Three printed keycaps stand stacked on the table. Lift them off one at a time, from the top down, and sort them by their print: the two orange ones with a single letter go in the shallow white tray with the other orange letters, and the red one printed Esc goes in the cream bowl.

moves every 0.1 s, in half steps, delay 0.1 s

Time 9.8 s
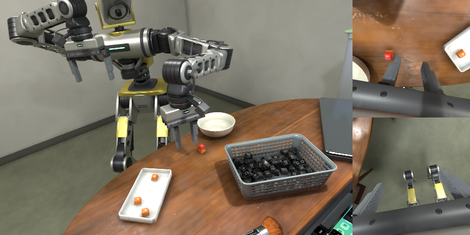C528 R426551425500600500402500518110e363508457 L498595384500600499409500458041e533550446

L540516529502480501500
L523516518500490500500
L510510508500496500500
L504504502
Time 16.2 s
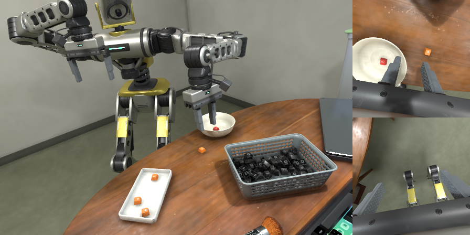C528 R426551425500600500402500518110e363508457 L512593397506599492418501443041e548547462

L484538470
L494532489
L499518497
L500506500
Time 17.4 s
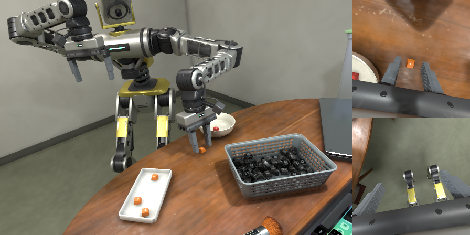C528 R426551425500600500402500518110e363508457 L508606390508599489418500443041e543552456

hold
hold
hold
L500502500500500500460
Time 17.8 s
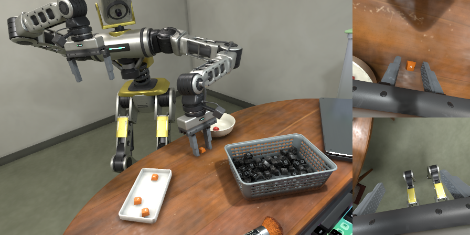C528 R426551425500600500402500518110e363508457 L508609390508599489418500443041e543553456

hold
hold
hold
L498494499
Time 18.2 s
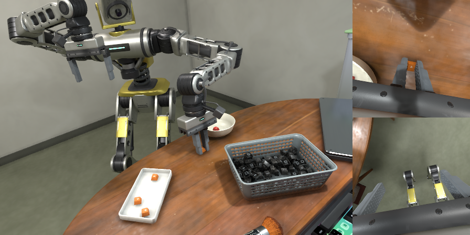C528 R426551425500600500402500518110e363508457 L508609390508599489418500443017e543553456

L498480499
L495462496500504500500
L488444488500510500500
L471444475500520500500
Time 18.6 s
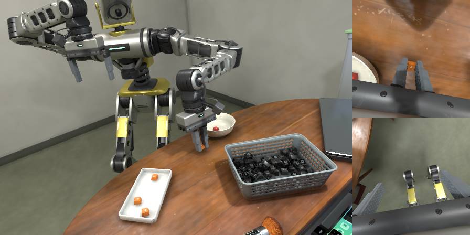C528 R426551425500600500402500518110e363508457 L507604389508599488417500444017e543552456

L458462461500530500500e465484459
L450480453501534498500
L448492453500534500500
L450500453500536500500
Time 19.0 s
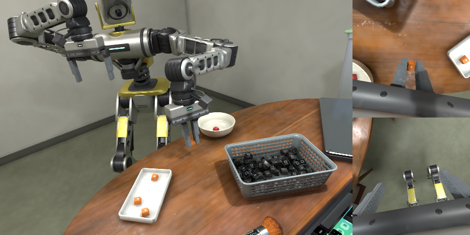C528 R426551425500600500402500518110e363508457 L499596382505599488407500462017e536549448

L454500455498536499500
L451500456498536499500
L451500456500536500500
L446500452499534502500
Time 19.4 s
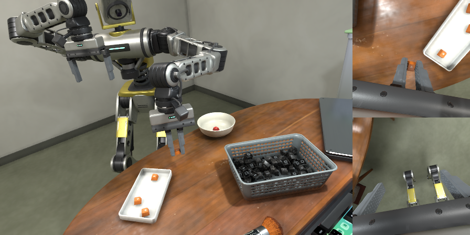C528 R426551425500600500402500518110e363508457 L488595372502599487401500489017e524549440

L442502446497534501500
L440508445498528499500
L443518448498518499500
L458526461498508499500
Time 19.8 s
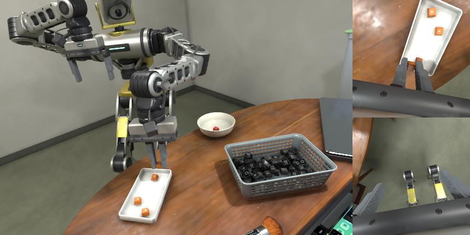C528 R426551425500600500402500518110e363508457 L474597359498599487401500516017e502548431

L477528477
L491520490
L499510497
hold
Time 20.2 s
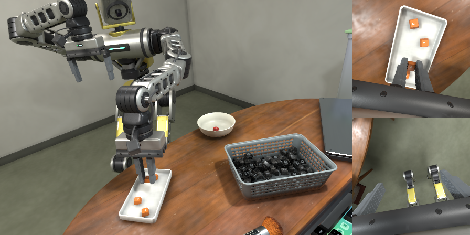C528 R426551425500600500402500518110e363508457 L469602354498599486402500518017e495548430

hold
L500508500
L500514500
L498520499
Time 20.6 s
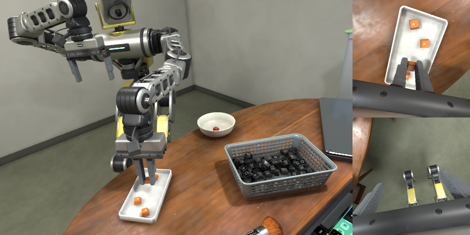C528 R426551425500600500402500518110e363508457 L469602354498599486402500517017e495549430

L500522500
L500518500
L500512500
hold
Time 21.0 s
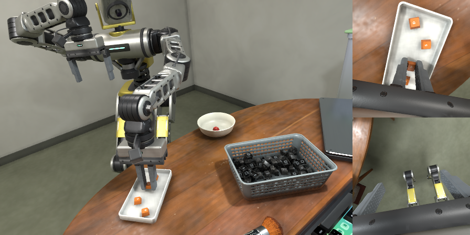C528 R426551425500600500402500518110e363508457 L469607354498599486402500517017e494551430

L500504500
hold
hold
L500498500500500500524
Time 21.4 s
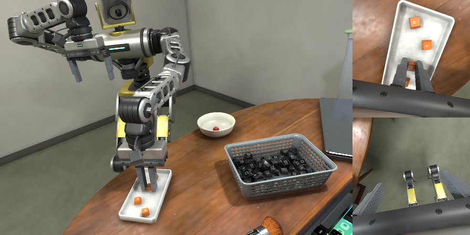C528 R426551425500600500402500518110e363508457 L469608354498599486402500517017e494551430

hold
hold
hold
hold
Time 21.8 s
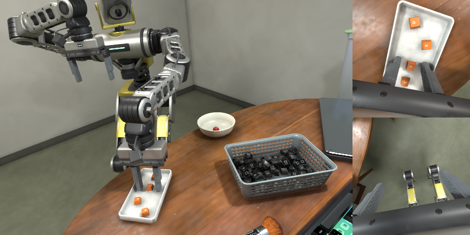C528 R426551425500600500402500518110e363508457 L469608354498599486402500517041e494551430

L500488500
L500474500
L501456503
L500440504
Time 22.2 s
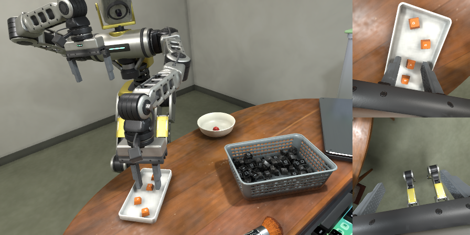C528 R426551425500600500402500518110e363508457 L469605354498599486402500517041e494550430

L501422507
L502414510e516454498
L502420510
L501434507
